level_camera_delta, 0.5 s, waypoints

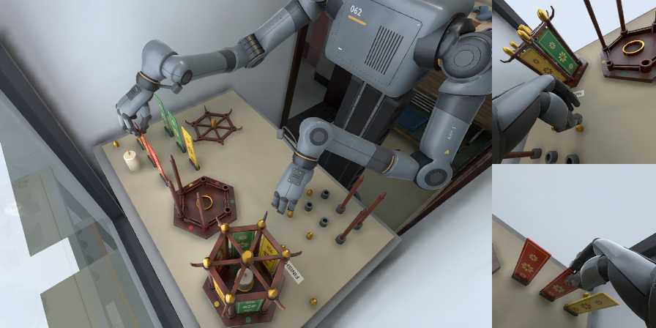R -294 571 552, -6 100 -7, -78 -9 -61, 0, tips 16 37 124, 24 54 125, 6 54 126, -13 40 67. L 128 661 373, 0 100 1, 46 -1 89, 13, tips 17 -32 123, 25 -62 125, 6 -62 125, -13 -40 66. Base. Camera 748, 3 79 61, 100 -4 0

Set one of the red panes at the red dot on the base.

R503468499500498500499t504526488i499489494m500489493r500500495 L500500500500500500501t500500500i500500500r500500499 B500500500
